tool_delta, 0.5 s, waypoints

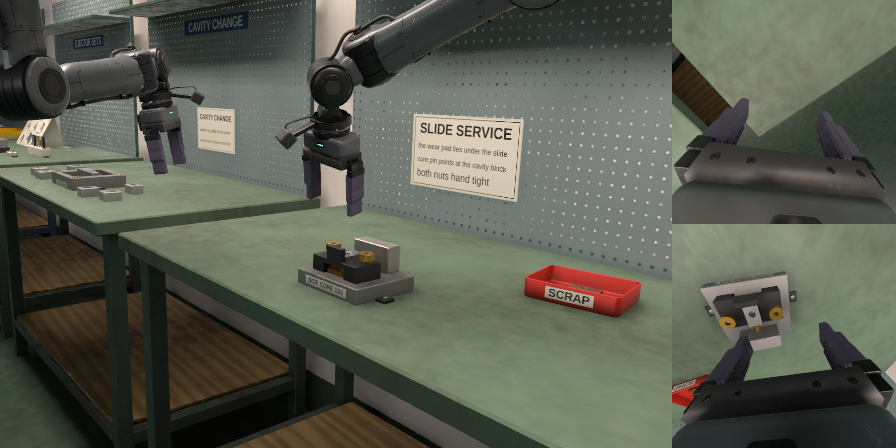R 0 182 1086, 5 96 26, -69 -15 71, 94. L -360 157 1359, 15 98 8, -14 10 -99, 94. Base. Camera 336, 0 20 98, 100 -2 0

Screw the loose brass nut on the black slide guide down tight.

R498503481488484500500 L500500500 B501500500
